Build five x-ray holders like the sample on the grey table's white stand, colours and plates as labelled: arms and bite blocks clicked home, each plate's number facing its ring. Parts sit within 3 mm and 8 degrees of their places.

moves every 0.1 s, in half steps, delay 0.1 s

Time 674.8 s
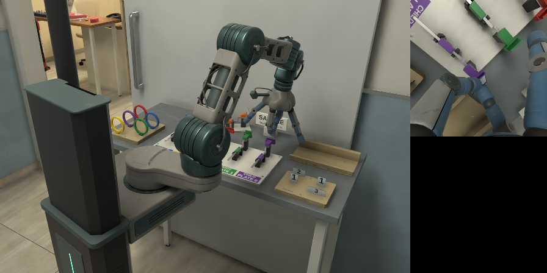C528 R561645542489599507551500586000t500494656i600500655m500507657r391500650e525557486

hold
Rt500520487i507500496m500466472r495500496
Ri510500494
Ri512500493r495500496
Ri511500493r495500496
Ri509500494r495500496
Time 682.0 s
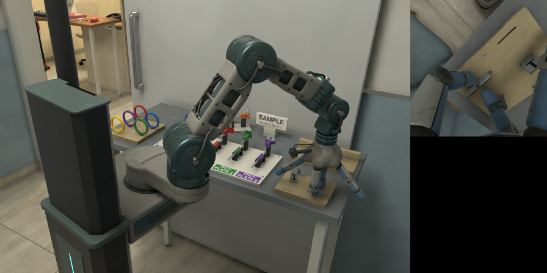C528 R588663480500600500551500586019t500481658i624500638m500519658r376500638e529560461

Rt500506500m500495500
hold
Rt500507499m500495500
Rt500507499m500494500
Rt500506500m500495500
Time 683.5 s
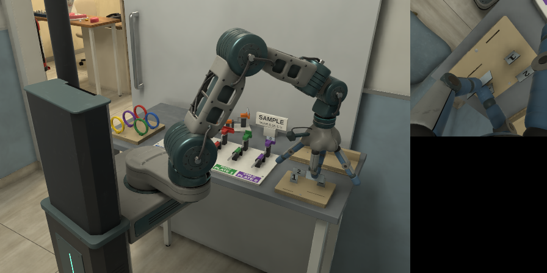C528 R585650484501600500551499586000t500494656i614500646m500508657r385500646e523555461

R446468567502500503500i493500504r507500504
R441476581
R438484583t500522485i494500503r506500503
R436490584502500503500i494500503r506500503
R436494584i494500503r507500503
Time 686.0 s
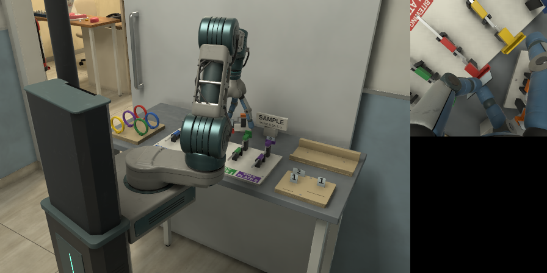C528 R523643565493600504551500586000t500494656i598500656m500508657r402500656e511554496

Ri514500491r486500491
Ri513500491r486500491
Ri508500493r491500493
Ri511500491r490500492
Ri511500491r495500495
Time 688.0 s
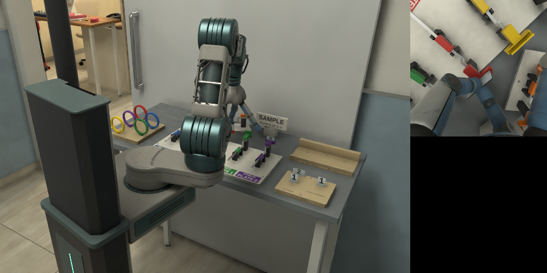C528 R524649565496600507551496586000t500494657i627500636m500508657r376500638e511555496

R494506502493500490500
R498506501
hold
hold
hold
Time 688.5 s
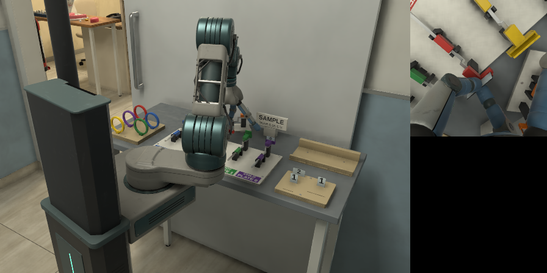C528 R523650565502600503551496586000t500494657i627500636m500508657r376500638e509555499

Rt500511494i501500499m500481488r498500498
Rt500499500i500500501m500501500r499500500
Rt500497500m500503500
R500500500t500495500m500505500r501500501
Rt500488500m500510500
Rt500489500i499500501m500510500
Rm500506500
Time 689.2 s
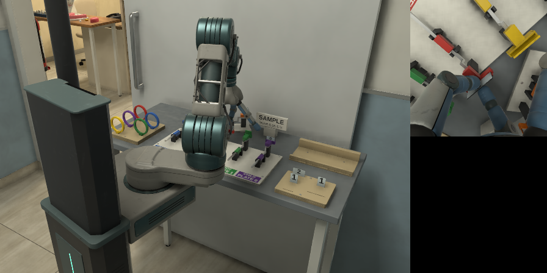C528 R523650565502600503551496586007t500488657i626500636m500513657r376500638e509555499

Rt500498500i498500502
hold
R500498500
R500492500
R500480500
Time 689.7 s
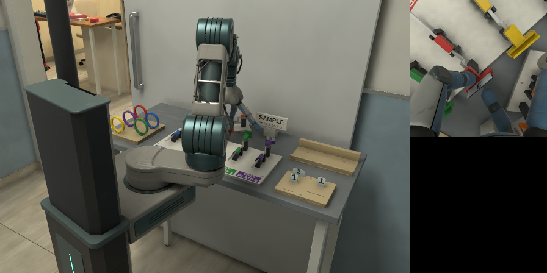C528 R523650565502600503551496586020t500481657i624500638m500519657r376500638e509555499

R506468494
R515460483
R532462469
R549474450
R563488436498500501500
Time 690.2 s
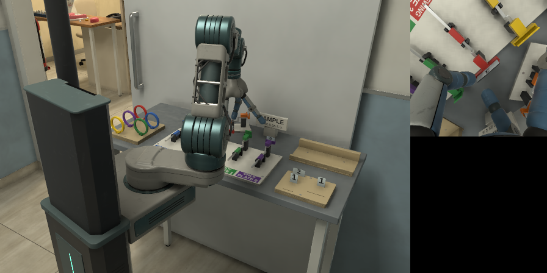C528 R528642560502600503551496586020t500481657i624500638m500519657r376500638e509553493

R570500429
R572510428498500501500
R571516426
R572518425
R572520425497500499500
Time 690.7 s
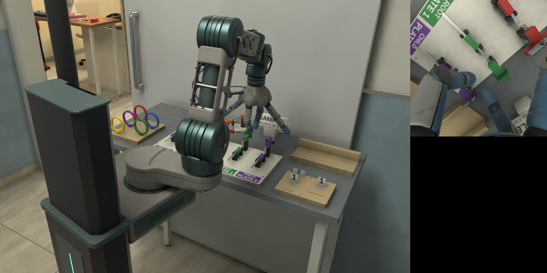C528 R549644539501600502551497586020t500481657i624500638m500519657r376500638e513551480

R572520428
R572520428
R571520426498502501500e525514476
R571520426
R569520430
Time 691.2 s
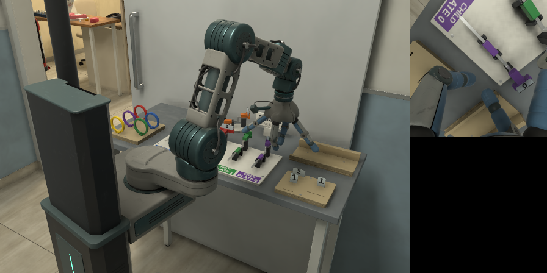C528 R566649521500600501551499586020t500481657i624500638m500519657r376500638e517553476

R566518437499500498500
R552514448
R536510464
R518506481
hold
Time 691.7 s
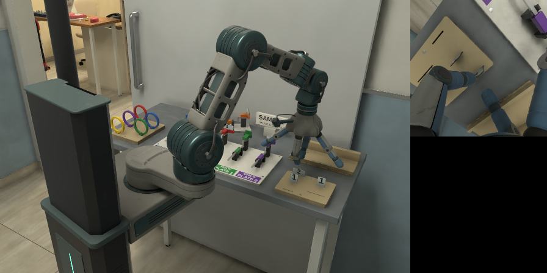C528 R580653507500600501551500586020t500481657i624500638m500519657r376500638e524556472

hold
R500500500
hold
R500504500
R500512500
R500524500
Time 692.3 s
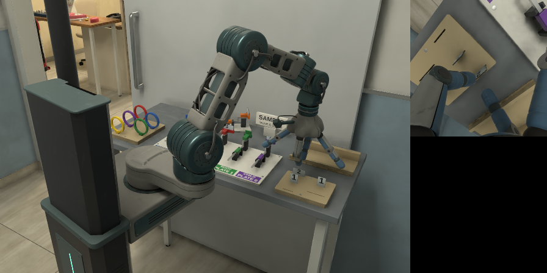C528 R580653506500600500551499586020t500481657i624500638m500519657r376500638e525556472

R500538500
R499540498
R500530500
R500516500500500500500
hold
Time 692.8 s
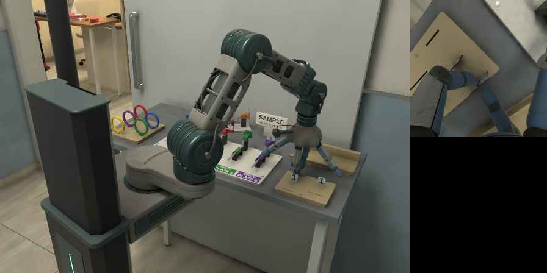C528 R580661506500600500551500586020t500481657i624500638m500519657r376500638e528559473

hold
hold
Rt500504500m500496500
hold
Rm500496500
Rt500504500m500496500
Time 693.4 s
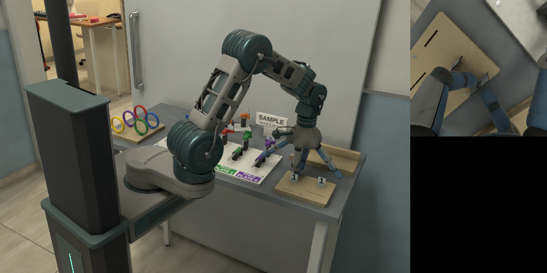C528 R580662506500600500551500586015t500483657i624500638m500517657r376500638e528559474

Rm500496500
Rt500504500m500496500
Rt500504500m500495500
Rt500504500m500495500
Rt500504500m500495500
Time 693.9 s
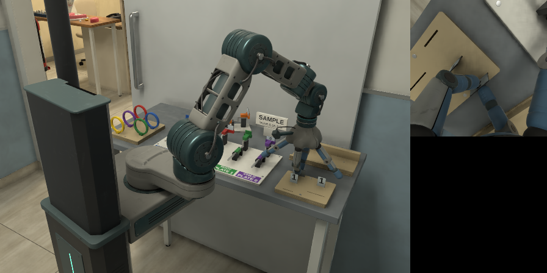C528 R580662506500600500551500586004t500489657i624500638m500512657r376500638e528559474

Rt500504500m500496500
R500496500t500504498m500493496
R500486500t500512492i497500503m500479486r503500502
R497470502t500520485i493500506m500467474r506500505
R489454509t500522484i493500506m500466472r507500506
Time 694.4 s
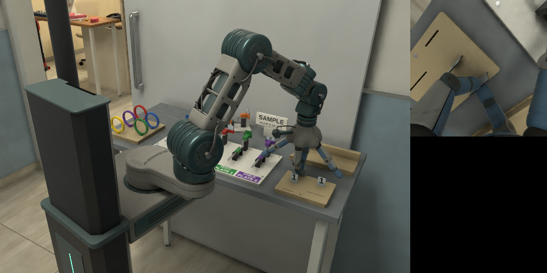C528 R580661506500600500551500586000t500492657i624500638m500508657r377500639e527558473

R475444524i493500506r507500505
R456444542501500502500i493500505r507500505
R437450557501500504500i493500505r507500505
R426458566i493500505r507500505
R422468574501500504500i493500505r507500505e471494510
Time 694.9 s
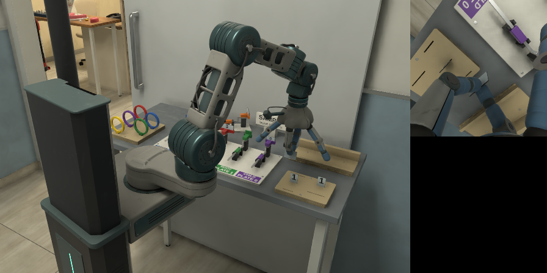C528 R571647514499600501551500586000t500493656i613500647m500507656r387500647e519553473

R419476576i493500505r507500504
R418478575502500503500i495500503r507500504
R417480577503498505500i499500500r506500504
R418482575i502500499r507500503
R419482573502500503500i499500500r504500502
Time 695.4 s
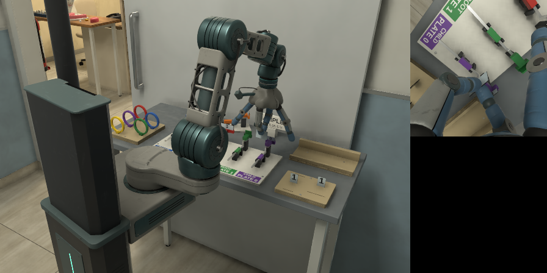C528 R549640535497600502551500586000t500493656i605500653m500507656r397500653e513551477

R419482576502500503500i497500502r501500500
R419484576503498505500i499500501r502500501
R418484575i498500501
R418486575501500504500i500500499
R417492577501500504500i502500499
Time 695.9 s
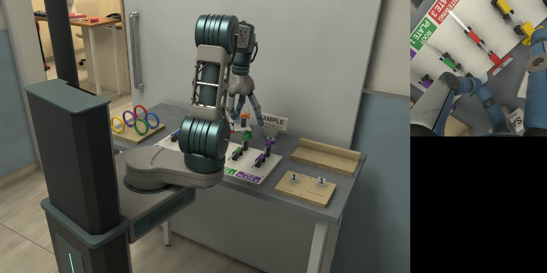C528 R527635555495600504551500586000t500493656i605500653m500507656r402500656e510551486

R420500575502500503500i499500500
R428510565504500502500i496500502
R441524552502500503500i499500500
R461532536502500503500i497500501e496516534
R482532519i497500501
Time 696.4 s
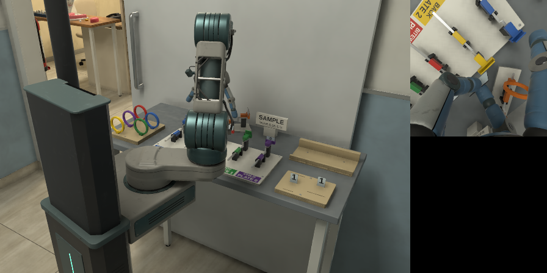C528 R507637573492600504551500586000t500493656i602500654m500507656r403500656e507553501

R493522504
R498510501i496500502
hold
R502500499
hold
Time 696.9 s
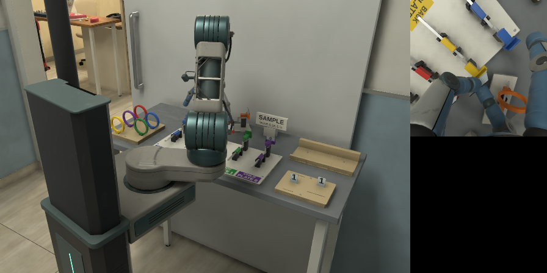C528 R504642576491599505551500586000t500493656i598500656m500507656r403500656e507554504

Rt500520487i513500493r488500493
R500500500i515500492r485500492
Ri514500491r486500491
Ri511500492r488500491
Ri509500493r494500495
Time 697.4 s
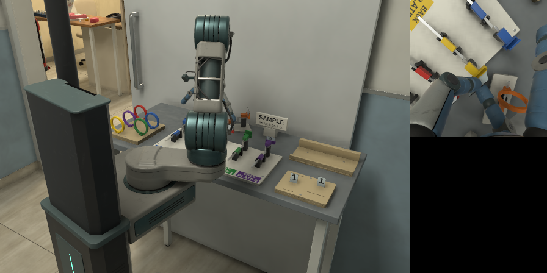C528 R504642576491599505551500586000t500493656i611500648m500507656r388500648e507555504

Ri511500491r495500496
Ri511500491r491500492
Rr491500492
hold
hold
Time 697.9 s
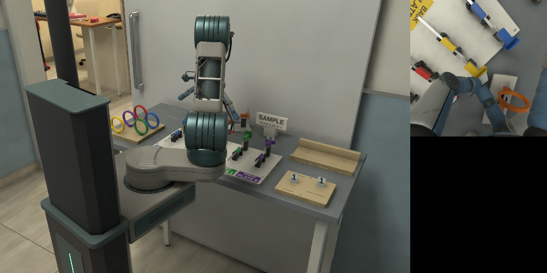C528 R504642576491599505551500586000t500493656i626500637m500507656r377500638e507555504

R500508500
R500516500502500499500
R500518500
R500514500
R501512502
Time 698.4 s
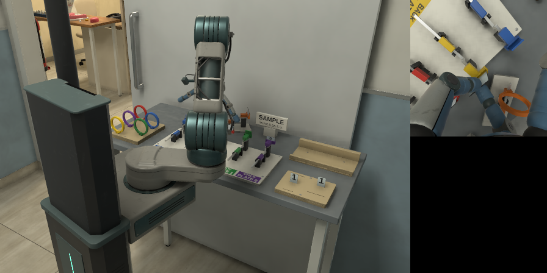C528 R504645576492599506551499586000t500493656i626500636m500507656r375500637e507555505

R502510503
R501510502
R501508502
R502506499
R503504498
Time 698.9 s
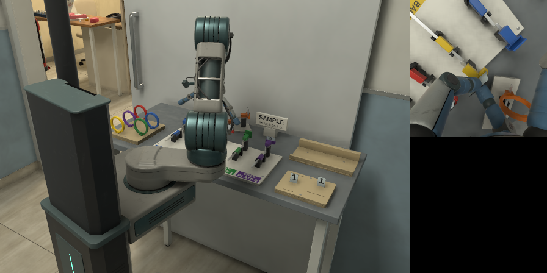C528 R505647576492599506551499586000t500493656i626500636m500507656r375500637e507555506

R503504498
R502506499499500498500
R497506502493500490500
R492506506491500482500
R492508503493500486500
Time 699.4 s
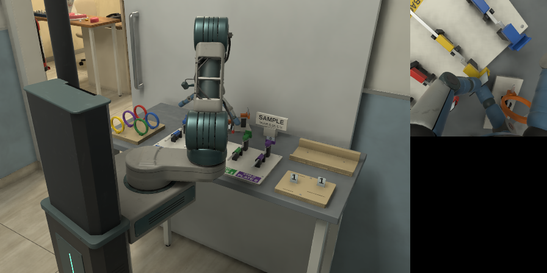C528 R505649576496600503551499586000t500493656i626500636m500507656r375500637e506556507

hold
R502502499
hold
R498502501
hold
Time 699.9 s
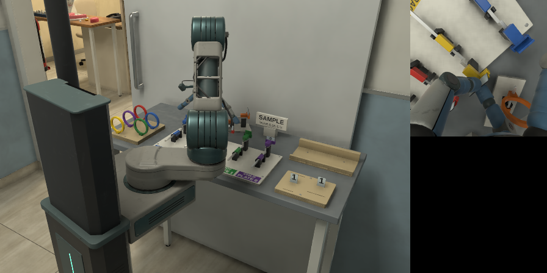C528 R504650577501600501551499586000t500493656i626500636m500506656r375500637e504556510

Rt500515491i502500498m500474481r499500499
Rt500504497i501500499m500491494r499500500
R500500500t500498500i500500501m500502500
Rt500495500i499500501m500505500r501500501
Rt500494500m500506500
Rt500489500i499500501m500512500
Rt500493501i498500502m500509501r501500501
hold
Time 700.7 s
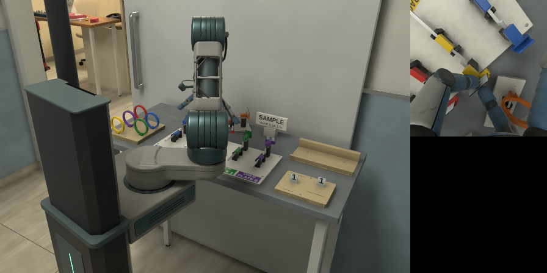C528 R504650577501600501551499586009t500485656i626500636m500513656r375500637e504556510

Rt500499501
Rt500500501m500500501
R500496500
R500486500
R502474499
R511462488
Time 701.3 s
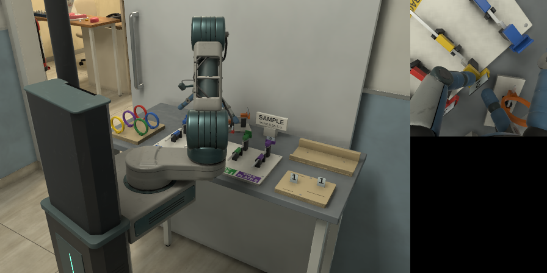C528 R504648576501600501551499586019t500481658i625500638m500519658r376500638e504556509

R524456472
R541464453
R554478437
R564490426
R567498421498500501500
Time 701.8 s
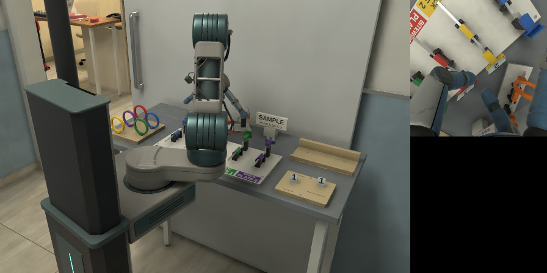C528 R512639567501600501551498586019t500481658i625500638m500519658r376500638e506552498

R569506420
R570512422
R569514420
R567514421
R567514421
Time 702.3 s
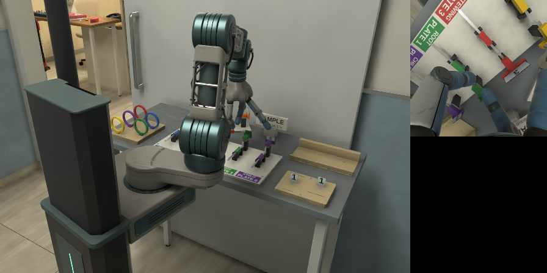C528 R531641546500600501551499586019t500481658i625500638m500519658r376500638e508550482

R567514421
R569514420
R569514420
R569514423e510508472
R569514423e514510474
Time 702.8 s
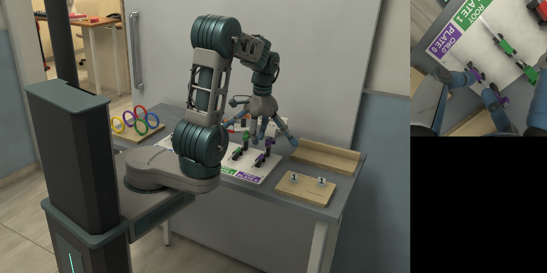C528 R549645524500600501551499586019t500481658i625500638m500519658r376500638e509550472

R566516419
R567516421
R565514428
R557510435
R540508452
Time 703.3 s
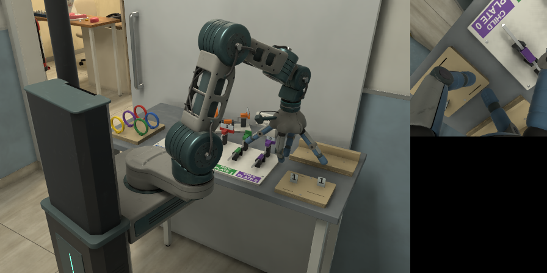C528 R567649503500600501550499586019t500481658i625500638m500519658r376500638e514552466

R526506471497500499500
R513502487
R503500498
hold
hold
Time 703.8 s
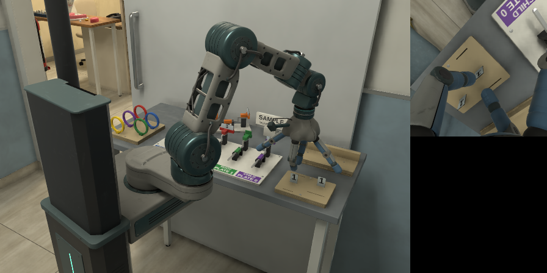C528 R574650496500600500550500586019t500481658i625500638m500519658r376500638e517553464

R500508500
R500518500
R498532501
R498542501
R499536498
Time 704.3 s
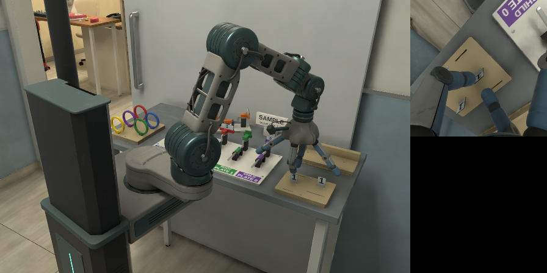C528 R573655496500600500551500586019t500481658i625500638m500519658r376500638e520554466

R499524498
R500510500
hold
hold
hold
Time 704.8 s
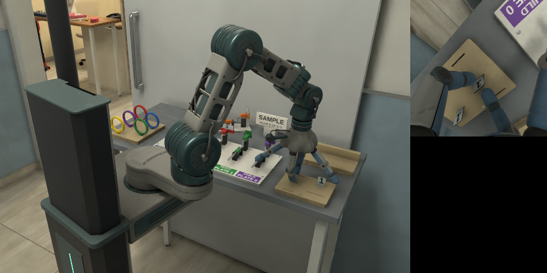C528 R573660496500600500551500586019t500481658i625500638m500519658r376500638e521555467

Rt500506500m500494500
hold
Rt500506500m500494500
Rt500506499m500494499
Rt500506500m500494500
Rt500505500m500494500
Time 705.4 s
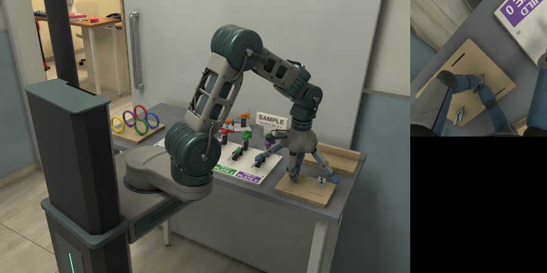C528 R573660496500600500551500586003t500489657i625500638m500511658r376500638e521555467

R500496500m500497500
R500488500t500509494i498500502m500486491r503500503
R498474501t500518488i495500505m500473480r507500506
R494458506t500523482i493500506m500465470
R490450521501502502500t500522484i493500506m500466472r507500506
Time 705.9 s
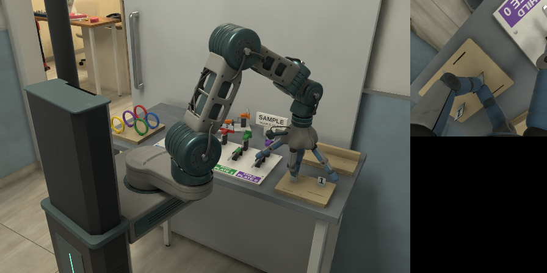C528 R573656496500600500551500586000t500493656i622500640m500507657r380500641e520554466

R481452539502500503500t500522484i493500506m500466472r507500505
R470458559503500505500t500522485i493500505m500466473r507500505
R460464577504500507500i493500505r507500505
R457472587503500508500i494500504r507500505
R454480589503500508500i493500505r507500505e505504528
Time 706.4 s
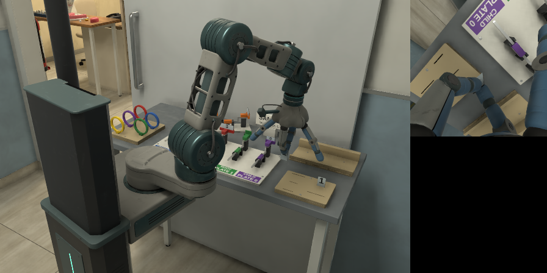C528 R566644510497600503551500586000t500493656i611500648m500507657r389500649e515551468

R452486590504500507500
R451488588506500508500
R453490594506498508500i501500499r500500499
R453492594506498508500i503500498r498500499
R453490587506500508500r499500499
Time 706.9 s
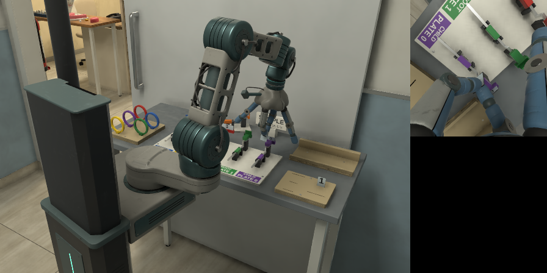C528 R551640538489599506551500586000t500493656i607500652m500507657r395500652e517552480

R457492579504500507500r503500501
R467494566503500505500r501500501
R477496544503500505500r503500502
R488496525i499500500r503500502
Rr499500499
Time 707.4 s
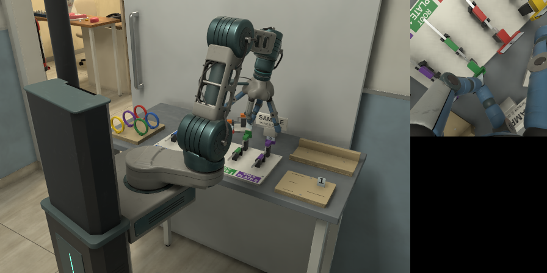C528 R543639552485599508551500586000t500493656i609500650m500507657r396500653e519553488

R498500501i498500501r498500499
Ri495500503r499500499
Ri493500504
Rt500521487i509500494r495500496
Rr490500493
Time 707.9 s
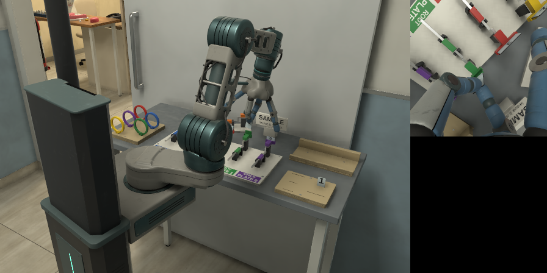C528 R543639553485598509551500586000t500493656i603500653m500507657r396500653e519553489

Rr488500492
Ri508500494r488500491
Ri506500495r489500492
Ri506500495r491500493
Ri506500495r492500493
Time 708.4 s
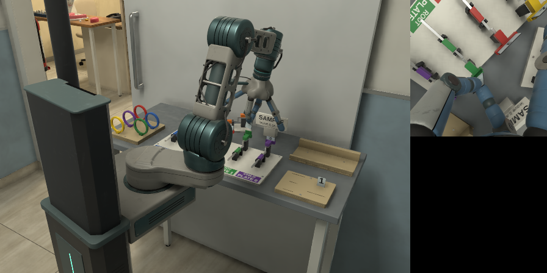C528 R543639553485598509551500586000t500493656i618500643m500507657r380500641e519553489

hold
hold
hold
R500508500502500499500
R500516500503502498500
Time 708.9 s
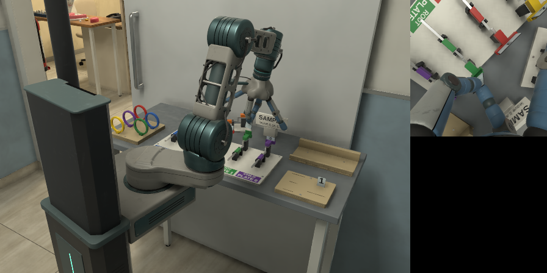C528 R543639553485598509551500586000t500493656i623500639m500507657r374500636e519553489

R500516500503502498500
R500514500
R501514502
R501514502
R501514502
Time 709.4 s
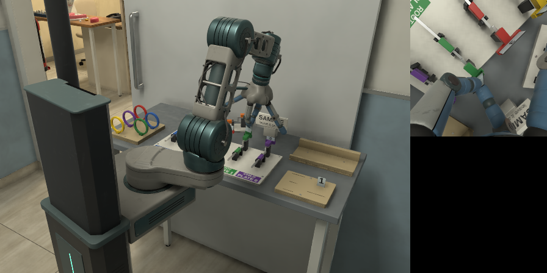C528 R543643553486598511551498586000t500493656i623500639m500507657r374500636e519553489

R501514502
R502510499
R503506498
R502504499
R500504500498500497500
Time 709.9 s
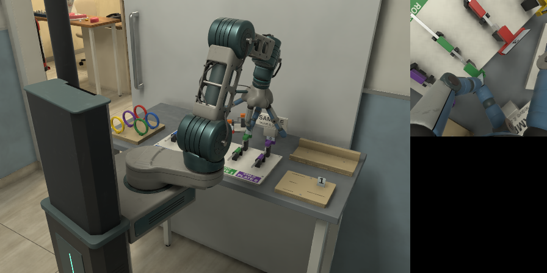C528 R544646553486598511551498586000t500493656i623500639m500507657r374500636e519554489

R492506506491500482500
R485506510483500471500
R487504506486500476500
R495504503
hold
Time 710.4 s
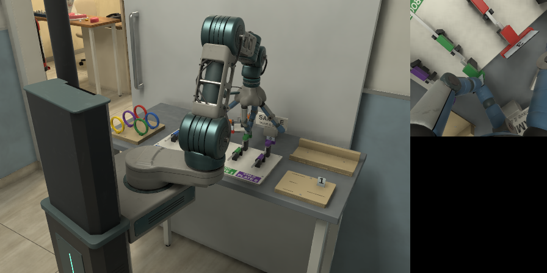C528 R542647554501600502551498586000t500493656i623500639m500507657r374500636e514553493

R500502500
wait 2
Rt500511494i502500498m500481488r499500499
R500500500t500499500i501500500m500501500r500500501
Rt500496500m500503500
Rt500495500i499500501m500505500
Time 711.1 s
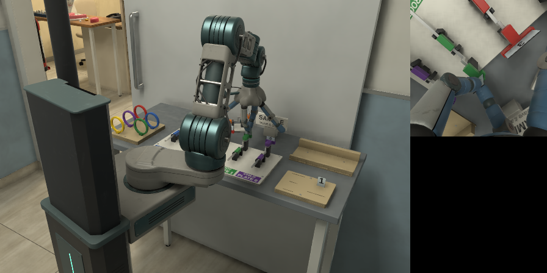C528 R542647554502600502551498586000t500493657i624500638m500508657r373500636e514553493

Rt500489500m500510500
Ri500500499m500510500r501500501
Ri500500499m500507500
Ri501500499
Rt500500501r501500501
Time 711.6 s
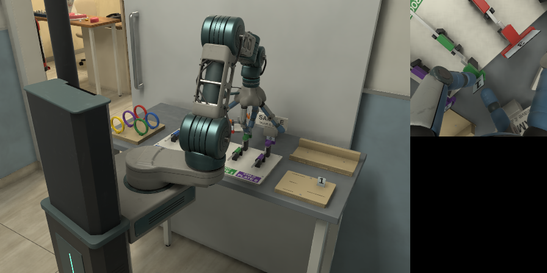C528 R542647554502600502551498586019t500481657i623500639m500519657r375500637e514553493

R500498500
R500492500r501500501
R500480500
R506468494
R515460483
